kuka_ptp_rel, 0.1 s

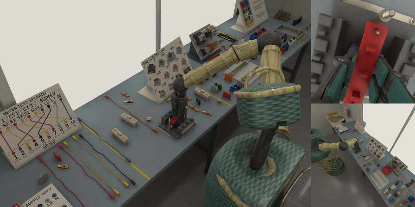R joints 133 50 29 117 -76 -57 -42, 644 -329 84, 0 0 -100, -100 0 0, 28. Torso joints 630. Base. Camera -121 662 1298, 51 -54 -67, -72 -69 0

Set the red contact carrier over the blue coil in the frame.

PTP_REL {A1 -0.02, A2 0.04, A3 -0.01, A4 -0.04, A5 0.03, A6 0.01, A7 -0.08}
GRIP(37.9)
